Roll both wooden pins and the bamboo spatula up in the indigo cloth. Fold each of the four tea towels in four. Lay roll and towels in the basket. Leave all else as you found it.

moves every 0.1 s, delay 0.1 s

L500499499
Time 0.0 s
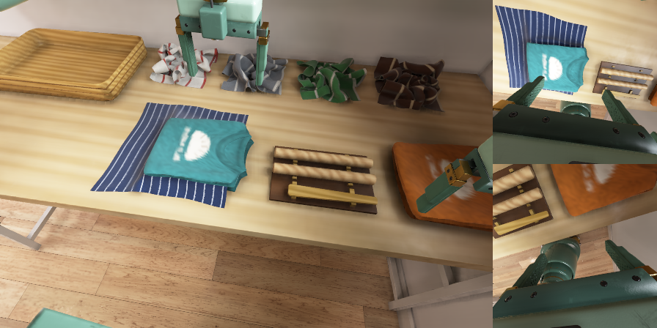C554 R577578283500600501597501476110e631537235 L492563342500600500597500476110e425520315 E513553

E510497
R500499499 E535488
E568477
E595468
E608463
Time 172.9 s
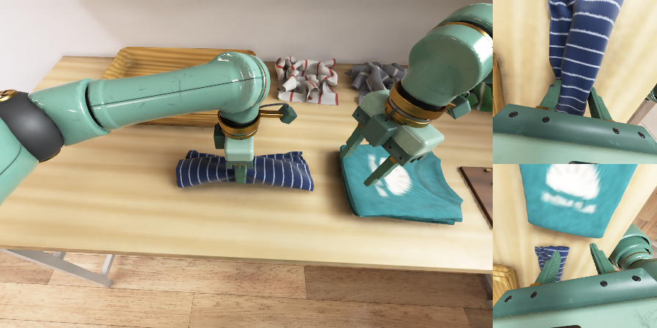C555 R549591310481598496538504407056e616517271 L498607320500600500497500400048e427557304 E503554

R476506507498514508500 L500501499
R476506507498514508507 L500501499500500500497e501505499
R476506507498514509500 L500501499
R476506507498514509506 L500501499
R476505507498514508500 L500501499
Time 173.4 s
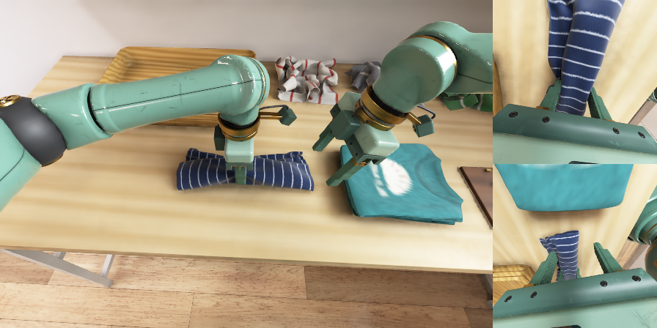C555 R536595315466594499511503401076e613524276 L498608320500600500497500400047e427559303 E503554

R477505507499513507500e494508507
R486503505499508505500e496504504 L500500500
hold
hold
hold
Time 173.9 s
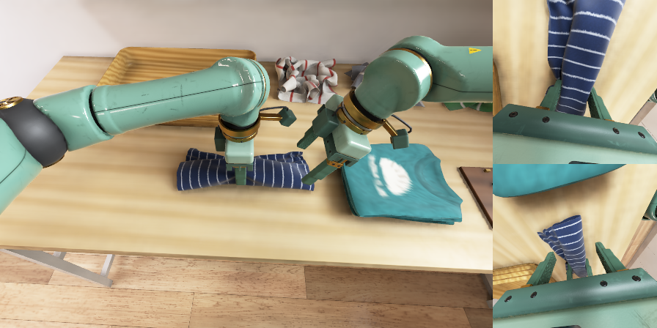C555 R528597318458591502496501400076e610528279 L498609320500600500497500400047e427559303 E503554

R494503502501500501497
R489508505501501502494
R488512505501501502500
R489514503500500502496
R490519502500500502500
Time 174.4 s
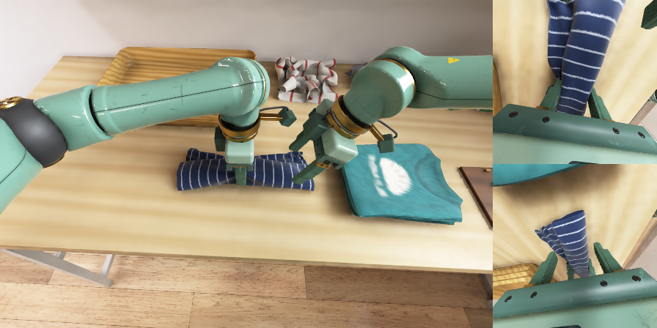C555 R524601319456590503495502400066e608530281 L498609320500600500497500400047e427559303 E503554

R491522501
R495514501
hold
R500499499
hold
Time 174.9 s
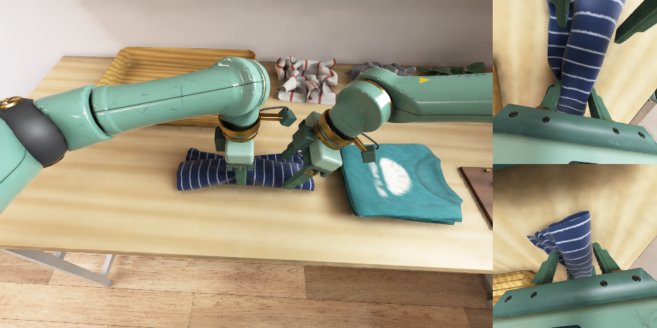C555 R521608320454589503496501400066e605535284 L498609320500600500497500400047e427559303 E503554

R500500499500500500495
hold
hold
R500499500500500500495
hold
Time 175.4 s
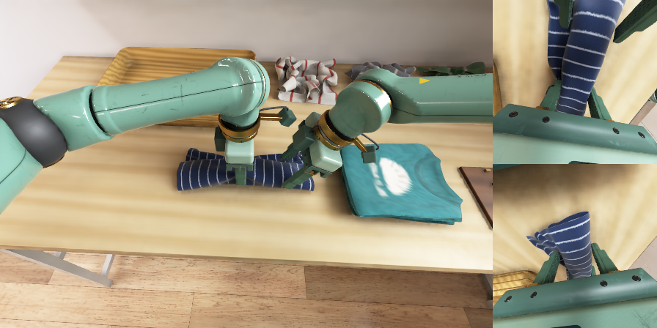C555 R521608320454589503496501400056e605535284 L498609320500600500497500400047e427559303 E503554

hold
R500499499500500500495
hold
R500500499500500500495
hold
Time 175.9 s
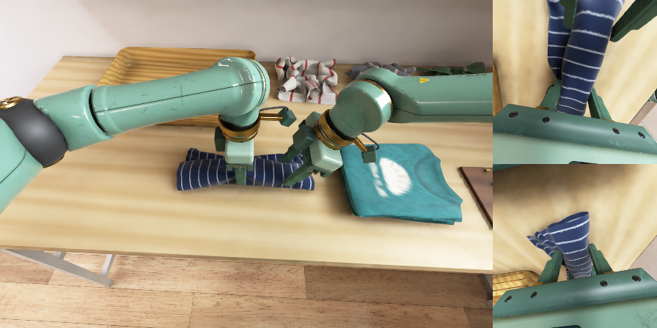C555 R521608320454589503495501400046e605535284 L498609320500600500497500400047e427559303 E503554

R500500500500500500495 L500499499500500500495
R500499500
R500501500500500500495 L500499500500500500505
R500500500
R500501499500500499495 L500499500
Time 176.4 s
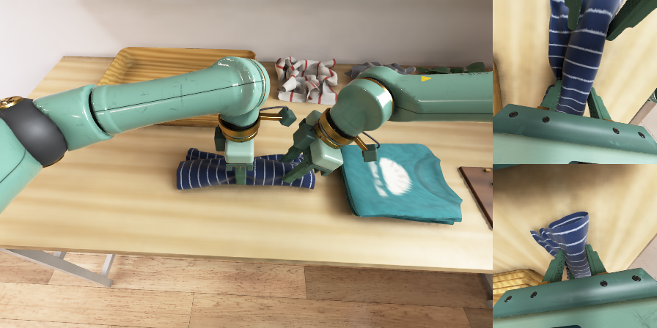C555 R521608320454589503496502400039e606535284 L498609320500600500497500400046e427559304 E503554

L500498500
R500501500500500500495
L500498500
R500501500500500500495 L500497500
hold
